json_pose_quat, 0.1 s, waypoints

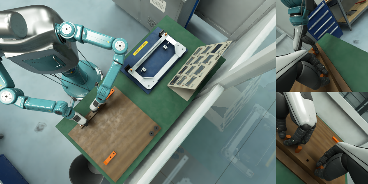R 550 163 52, 0 0 -100, 82 58 0, 6, tips 15 35 125, 21 56 126, 4 57 126. L 477 262 52, 0 0 -100, -58 82 0, 8, tips 15 -34 124, 21 -56 125, 4 -59 125. Base. Camera 696 504 1201, -22 5 -97, 22 98 0
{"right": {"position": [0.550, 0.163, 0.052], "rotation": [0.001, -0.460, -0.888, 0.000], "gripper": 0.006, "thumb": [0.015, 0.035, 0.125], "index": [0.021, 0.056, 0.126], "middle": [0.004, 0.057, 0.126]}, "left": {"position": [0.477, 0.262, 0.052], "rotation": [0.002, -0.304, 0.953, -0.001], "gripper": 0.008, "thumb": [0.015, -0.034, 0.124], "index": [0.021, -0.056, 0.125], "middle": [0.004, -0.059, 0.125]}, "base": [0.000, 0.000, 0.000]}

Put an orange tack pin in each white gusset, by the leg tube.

{"right": {"gripper": 0.000, "thumb": [0.015, 0.038, 0.124], "index": [0.021, 0.052, 0.126], "middle": [0.004, 0.053, 0.126]}, "left": {"position": [0.477, 0.262, 0.053], "rotation": [-0.002, -0.304, 0.953, 0.001], "gripper": 0.002, "thumb": [0.015, -0.037, 0.124], "index": [0.021, -0.052, 0.125], "middle": [0.004, -0.055, 0.125]}}
